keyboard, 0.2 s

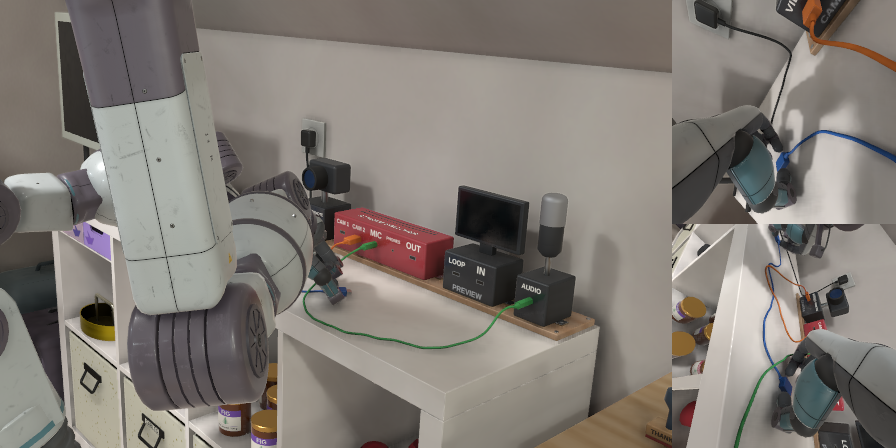R 19 489 1267, 57 82 8, -7 -5 100, 17, tips 23 32 133, 25 85 135, 9 54 93. L -274 489 1603, -52 82 25, -37 4 -93, 17, tips 23 -32 133, 25 -85 135, 9 -54 93. Camera 493, 1 28 96, 100 -3 0

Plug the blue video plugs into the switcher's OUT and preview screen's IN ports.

R> x6 thumb 0 4 0 index 1 -4 0 L> x6 thumb 0 -4 -1 index 1 5 0
